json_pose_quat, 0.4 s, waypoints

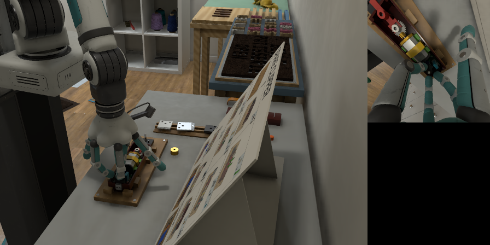R 395 -216 858, 0 0 -100, 9 -100 0, 21, tips 0 -18 146, 97 -32 142, 11 15 146, -10 14 146, -94 -30 143. Base. Camera 770 -790 1364, -30 81 -50, 94 34 0
{"arm": {"position": [0.395, -0.216, 0.858], "rotation": [0.001, -0.999, -0.043, 0.000], "gripper": 0.021, "thumb": [0.000, -0.018, 0.146], "index": [0.097, -0.032, 0.142], "middle": [0.011, 0.015, 0.146], "ring": [-0.010, 0.014, 0.146], "little": [-0.094, -0.030, 0.143]}, "base": [0.000, 0.000, 0.000]}

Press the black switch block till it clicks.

{"arm": {"position": [0.396, -0.215, 0.868], "thumb": [0.000, -0.019, 0.146], "index": [0.103, -0.034, 0.137], "middle": [0.012, 0.016, 0.146], "little": [-0.103, -0.033, 0.137]}}
